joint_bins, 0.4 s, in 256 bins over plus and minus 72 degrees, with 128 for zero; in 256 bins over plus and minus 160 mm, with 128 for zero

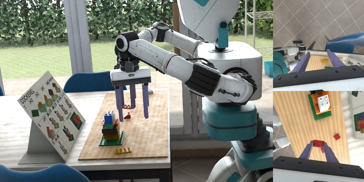R joints 115 39 -109 100 -71 84 -4, 460 -178 98, 0 0 -100, 88 -48 0, 47. L joints 126 53 -100 99 -66 105 -34, 424 280 220, 0 0 -100, 99 16 0, 76. Torso joints 228. Base. Camera 387 1606 733, 1 -95 -30, -100 1 -7

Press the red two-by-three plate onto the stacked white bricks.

135 101 129 99 143 134 188 73 128 128 128 128 128 128 128 151 128 128 128 128
